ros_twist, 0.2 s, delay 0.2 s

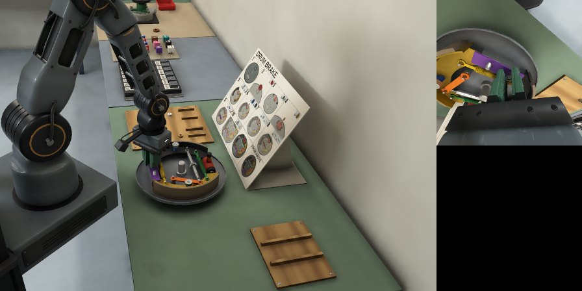R 348 -68 70, 0 0 -100, -3 100 0, 12. Base. Camera -394 -749 807, 70 44 -56, 57 -82 7

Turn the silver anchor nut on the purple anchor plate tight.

twist: {linear: {x: 0.000, y: 0.000, z: 0.000}, angular: {x: -0.01, y: 0.00, z: -0.02}}
gripper: {position: 0.027}
cmd_vel: {linear: {x: 0.000, y: 0.000}, angular: {z: 0.00}}
